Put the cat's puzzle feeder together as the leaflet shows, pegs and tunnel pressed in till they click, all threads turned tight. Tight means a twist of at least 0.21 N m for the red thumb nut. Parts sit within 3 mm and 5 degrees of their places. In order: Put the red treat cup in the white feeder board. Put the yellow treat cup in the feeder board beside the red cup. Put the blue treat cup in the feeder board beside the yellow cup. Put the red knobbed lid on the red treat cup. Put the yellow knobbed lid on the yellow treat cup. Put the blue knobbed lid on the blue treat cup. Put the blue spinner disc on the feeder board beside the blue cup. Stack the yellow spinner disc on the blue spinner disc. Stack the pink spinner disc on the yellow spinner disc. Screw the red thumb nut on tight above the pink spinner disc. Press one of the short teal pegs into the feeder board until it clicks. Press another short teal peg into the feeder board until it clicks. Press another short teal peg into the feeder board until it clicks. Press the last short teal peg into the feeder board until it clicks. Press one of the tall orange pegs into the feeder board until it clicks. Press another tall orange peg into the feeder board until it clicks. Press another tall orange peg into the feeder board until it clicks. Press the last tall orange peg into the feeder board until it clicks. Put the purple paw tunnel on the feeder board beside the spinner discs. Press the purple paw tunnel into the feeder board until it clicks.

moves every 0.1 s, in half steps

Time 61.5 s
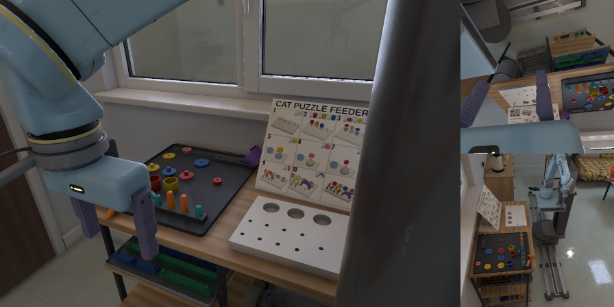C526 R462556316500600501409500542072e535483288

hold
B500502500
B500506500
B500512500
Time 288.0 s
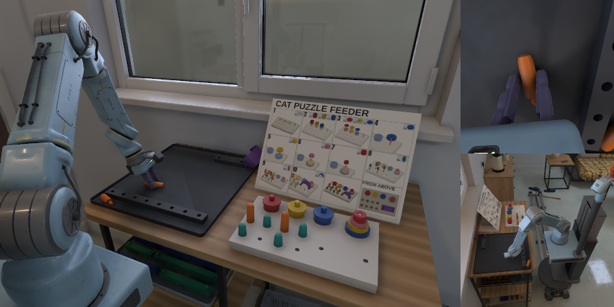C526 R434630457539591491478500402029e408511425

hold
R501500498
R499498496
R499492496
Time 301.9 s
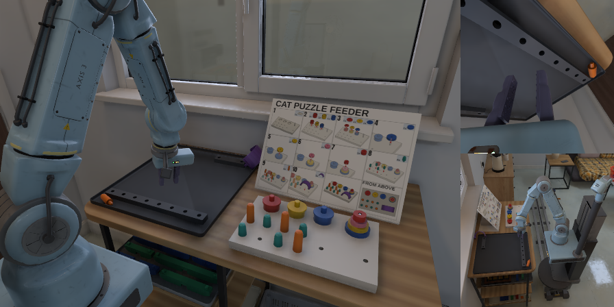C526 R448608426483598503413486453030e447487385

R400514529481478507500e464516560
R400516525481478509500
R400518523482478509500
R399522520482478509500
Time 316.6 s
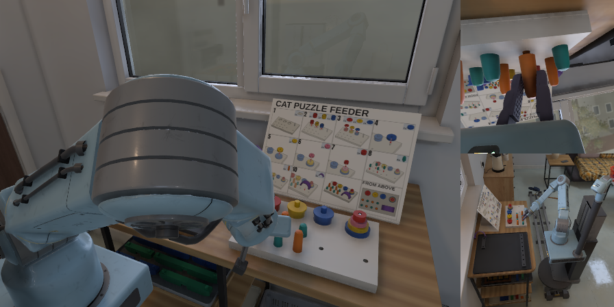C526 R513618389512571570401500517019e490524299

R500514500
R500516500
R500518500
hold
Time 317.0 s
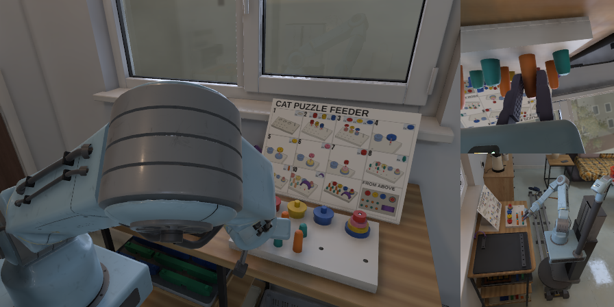C526 R513620389512570570401501516019e491526299

R500508500
R500504500
R502500501
R500498500
hold
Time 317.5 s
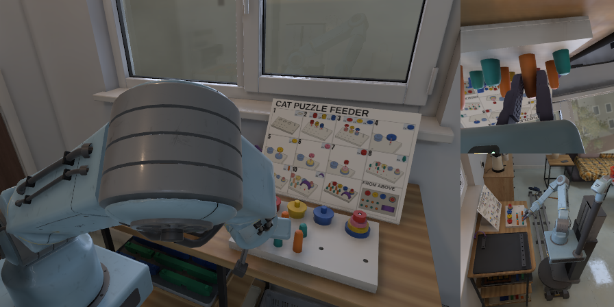C526 R513620389512571570401500517019e491525300

R500498500
hold
R500498500500500500511
hold
hold
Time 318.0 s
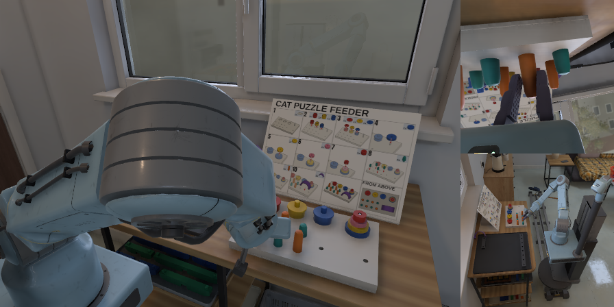C526 R513620389512571569401500517026e491525300

hold
hold
R498498499
R496494501
R496484501
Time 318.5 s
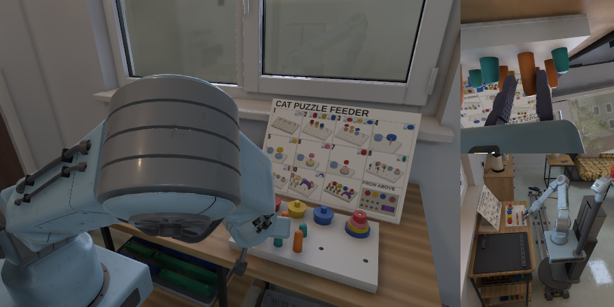C526 R512619389512571569401500517030e490524300

R497472501
R493458508497498497500
R488452519492494491500
R478466537484488484500
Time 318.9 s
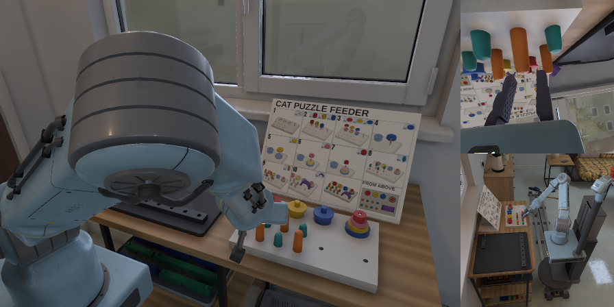C526 R511610391513573568401504515030e486516303

R472488550479484479500e490420623
R470500555478482478500e489430635
R474500550478482478500e481440632
R476500549479484479500e473450624
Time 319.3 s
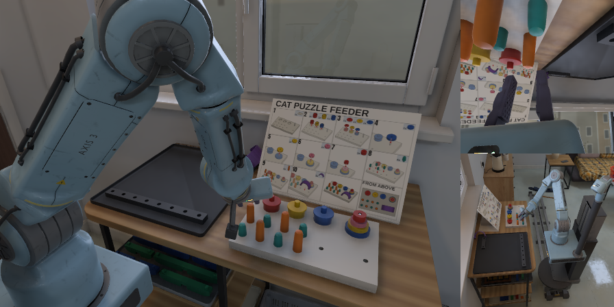C526 R505609401516579558402519502030e482500330

R477502545481486481500e470460614
R480502544481486481495e466468609
R485500541480486483500e465476596
R489502536481486486500e466482586
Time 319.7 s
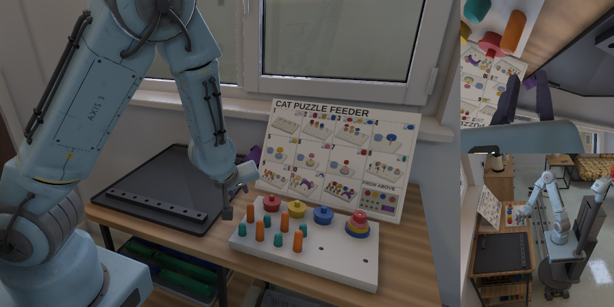C526 R500609412523585547407533485025e475493354

R490502537483486486500
R490502537483488488500
R492502537483488488500
R494502538483486488500
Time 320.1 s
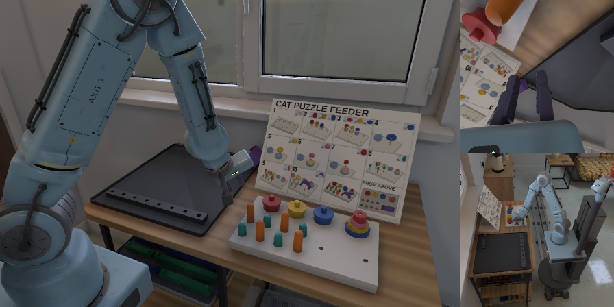C526 R499609420526588540412538473025e467491372

R495504536483486488500
R494504538483486488500
R494504538482486490500
R496504541480486490500
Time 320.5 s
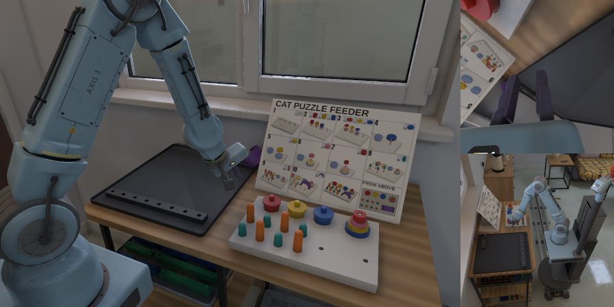C526 R497610429530590530420541457025e457491387

R496504541480486490500
R492502544478484489500
R493502542478484491500
R494504546478482491500
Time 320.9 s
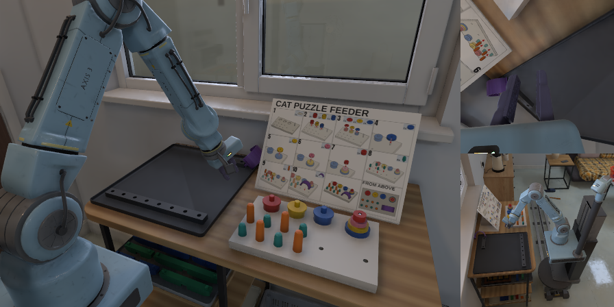C526 R496611438534592519429539441025e443495403

R499508563469476490500e445540573
R501510582459470489500
R508512593453466489500
R516514595452464491500
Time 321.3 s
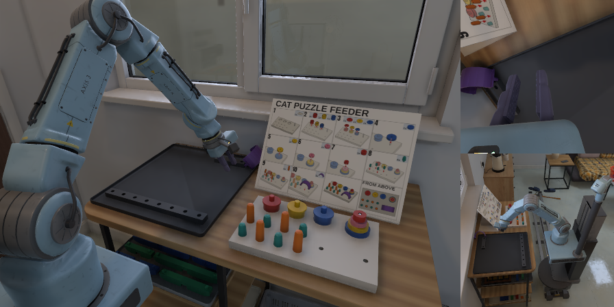C526 R497613455539592501447523419025e432507420

R522516595454466494500
R525514588458470495500
R527512574470480497500
R529512562486490498500
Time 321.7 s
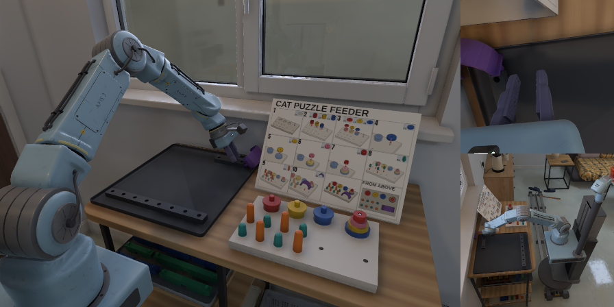C526 R502615474545587481466497406025e434525434

R528510551496496499500
R526508544
R523508539
R518508531
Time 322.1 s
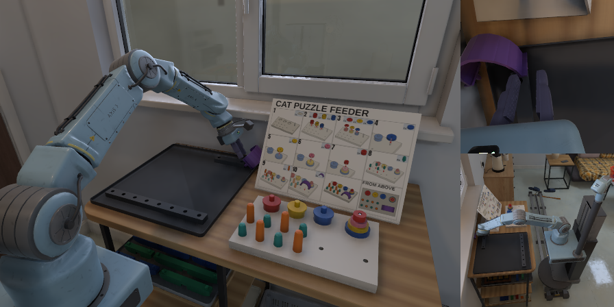C526 R508617485546587480468495405025e440535438

R511504518
hold
hold
R506512495
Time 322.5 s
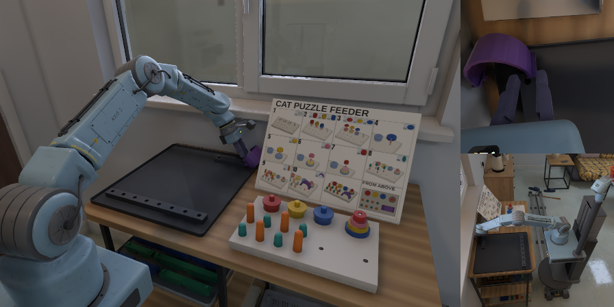C526 R509618487546587481468496405025e441538439

R513526493
R515534492
R514530494
R511520499
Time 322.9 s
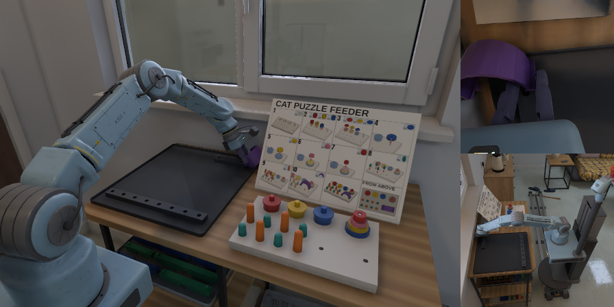C526 R512624485546587480468496405025e444541439

R505508504
hold
R501502503
R501500503501500498475
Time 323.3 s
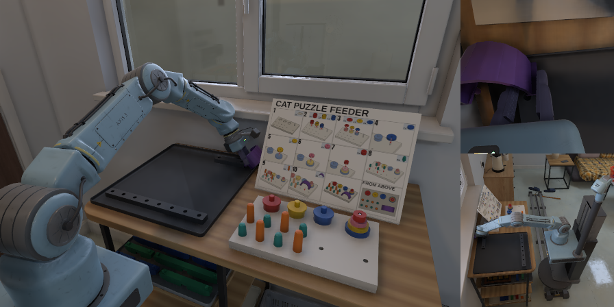C526 R513625486546587481468496405025e445543440

R500500500
hold
hold
hold
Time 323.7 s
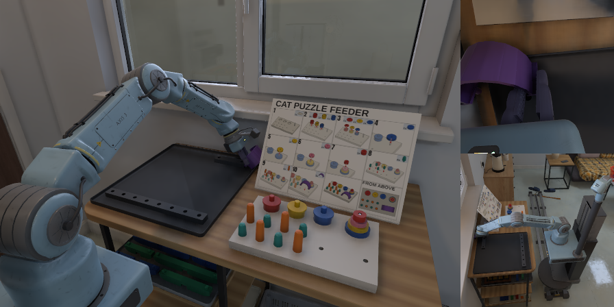C526 R513625486546586481468496405015e444543440

hold
hold
hold
R500486500
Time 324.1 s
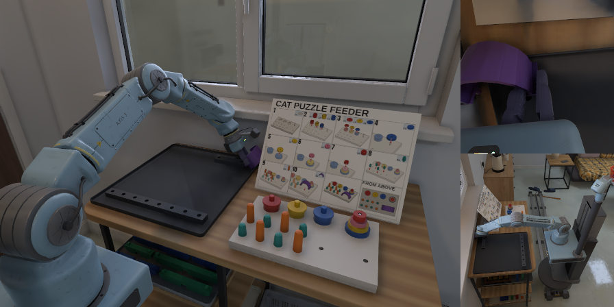C526 R513625486546587481468496405015e444543440

R499470497
R492460485e482462490
R484462465e473446485
R474468443e467432477
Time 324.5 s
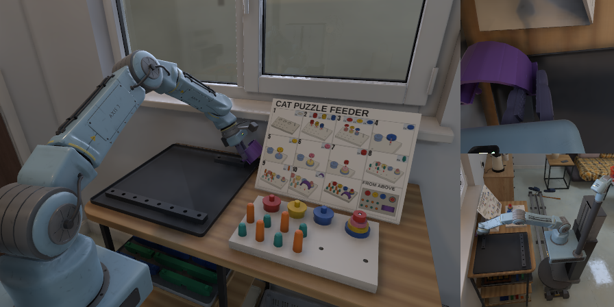C526 R510617481546587481468496405015e441535438

R467476425e463426470
R465474413500498500500e462420461
R468464408502494501500e465416451
R487452410506488500500
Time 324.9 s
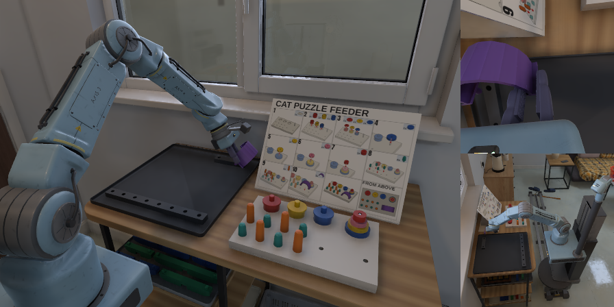C526 R503610461547587484472498404015e433517429

R508448414511480499500
R526464412513470500500
R534486406517464499500
R540498406519464500500
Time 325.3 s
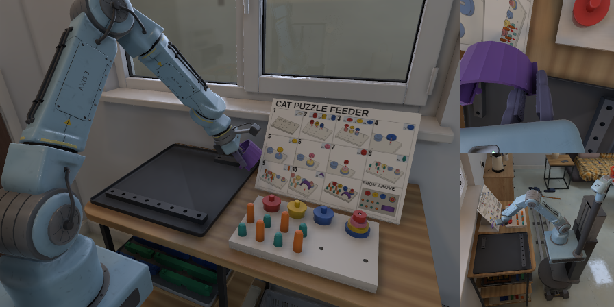C526 R508604444549587502492507401015e437500413

R543498411520464498500
R547500416520466496500
R549500417519466493500e573482429
R555498419519466491500e573492435
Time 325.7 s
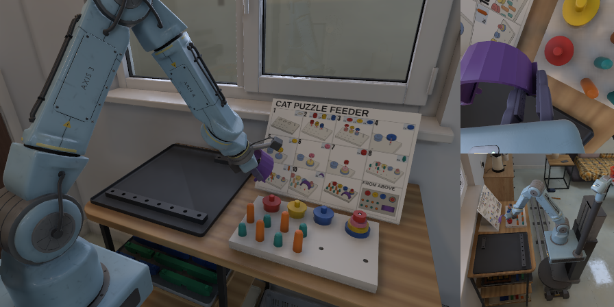C526 R518604425547584527519521404015e451494396

R561500421521466488500e576504438
R566500418520466483500
R566498416519466479500
R566498416518468476500
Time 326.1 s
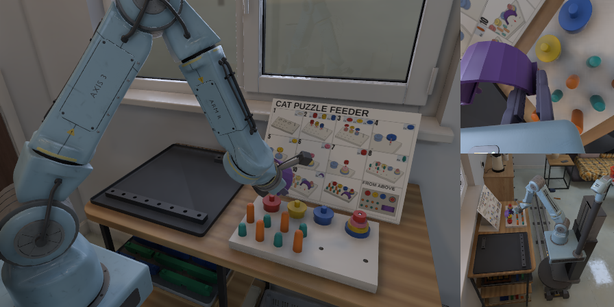C526 R532604407547572551545530416015e468496383

R570496417517468472500
R573498420517470467500
R575500421515472467500
R577500428513472464500
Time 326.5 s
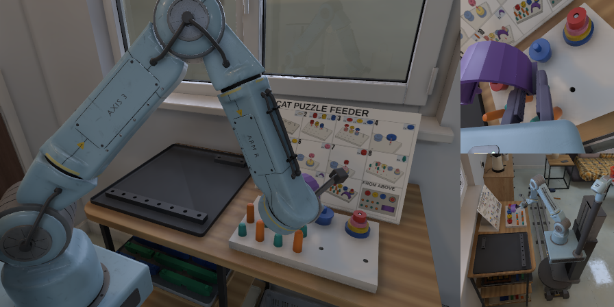C526 R548604389547555569569526433015e486505370

R581502431514472462500
R582508434512474462500
R583516438512476462500
R571536447510480468500
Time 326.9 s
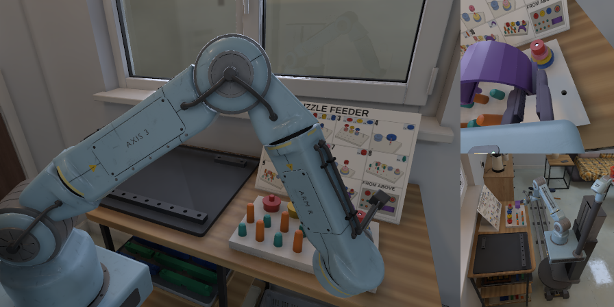C526 R568606373543532584588506453015e502521354

R555560459508484475500
R530560478504492487500
R511550491502498494500
R502530501
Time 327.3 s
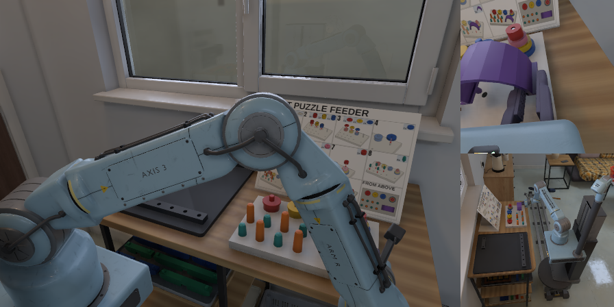C526 R573617368541526588591499458015e511538345

hold
hold
hold
R500504500499498502500
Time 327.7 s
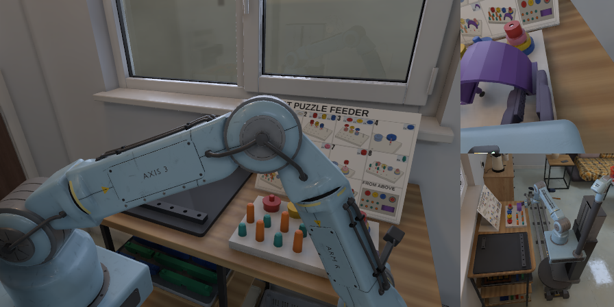C526 R573619369541526588591499458015e512539345

R499508502
R499510502499498502500
R497510501
R498512499
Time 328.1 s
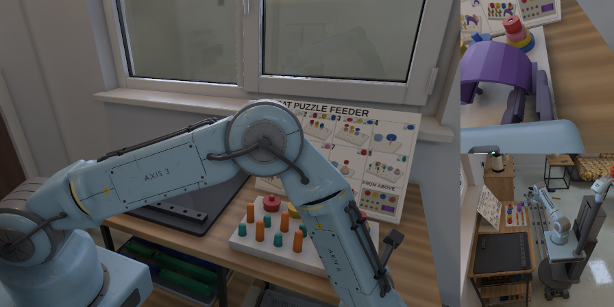C526 R573621369539527588591500459015e512540346

R500512500
R500512500
R500508500
R500504500
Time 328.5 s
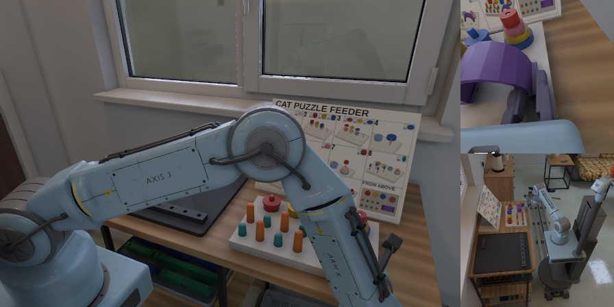C526 R573623369539527588591500459015e513542345

hold
hold
R500500500500500500510
hold
hold
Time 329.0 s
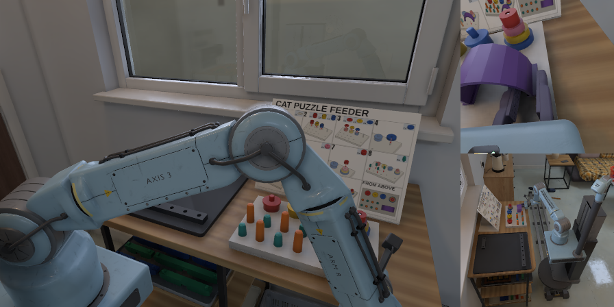C526 R573623369539527588591500459025e513542345

hold
R501500498
R502500494
R501498490
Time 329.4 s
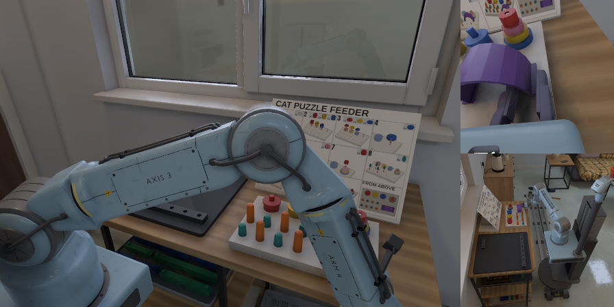C526 R573623368539527588591500459025e513542345

R496494480
R488492471
R484490465
R484488470500500500475
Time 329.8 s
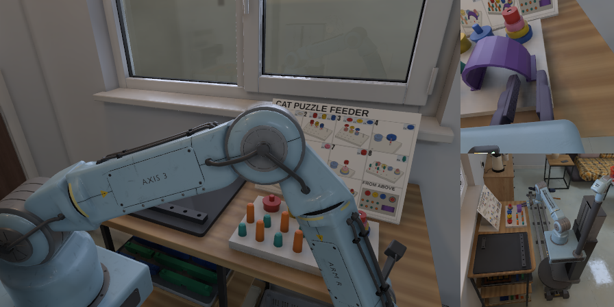C526 R571622363539527588591500459025e512541342

R488484477499500502500
R489478488495500503500
R483462495486500506500
R474448502475500513500
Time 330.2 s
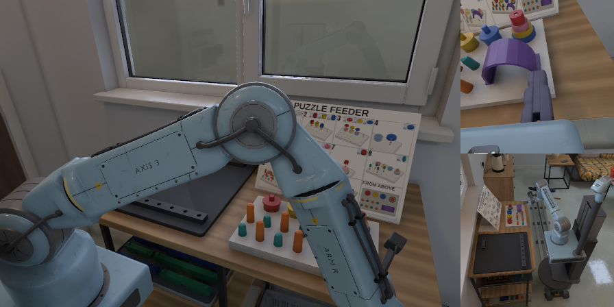C526 R568616359539532586591500459000e509534342

R469438518463500518500
R471444537454500521500
R477460558451498522500
R487480567456500520500
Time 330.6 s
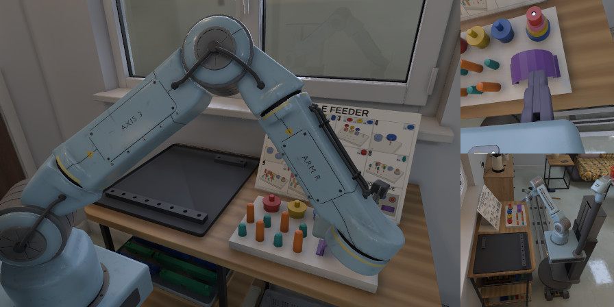C526 R562605366532563571591501459000e498516363

R495498557468500515500
R498510539480500510500
R502522521490500505500
R501526509496500501500
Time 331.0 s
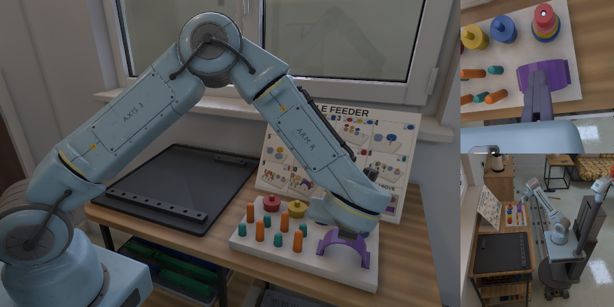C526 R561607375526576559591501459000e493515376

R499516502
hold
hold
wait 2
R501504498
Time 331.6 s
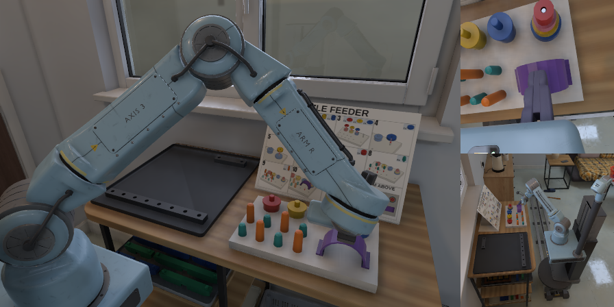C526 R561608376526577559591500459000e494516376

R501510498
R500512500
R500512500
R500512500
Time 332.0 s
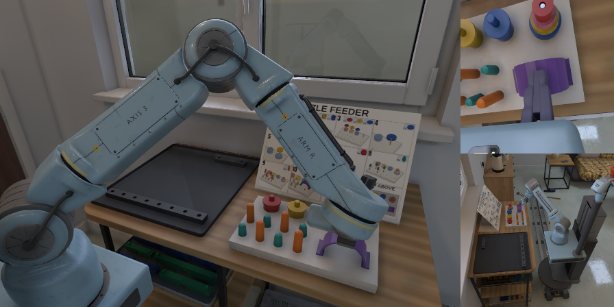C526 R561611375527576559591500459000e495518376

R500512500
R500516500
R500522500
hold
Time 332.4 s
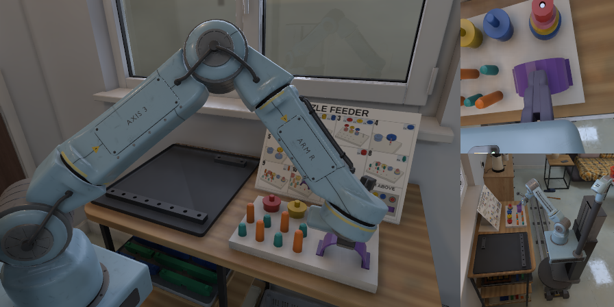C526 R561611375527576560591500459000e496518376

hold
R500518500
R500512500
R500508500
R500502500
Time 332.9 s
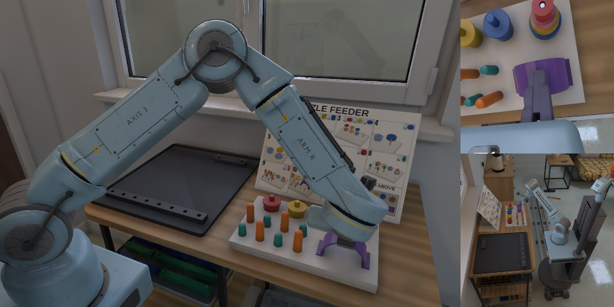C526 R561611375527576559591500459000e495518376

hold
hold
R500490500
R500478500500500500540
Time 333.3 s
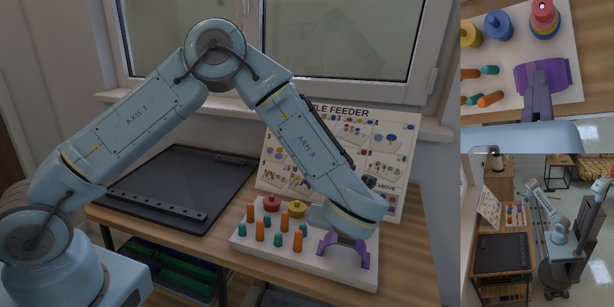C526 R561610375527576559591500458000e495517376

R497470497500500500540
R495466490500500500540
R491448476500500500540
R485428462500500500540
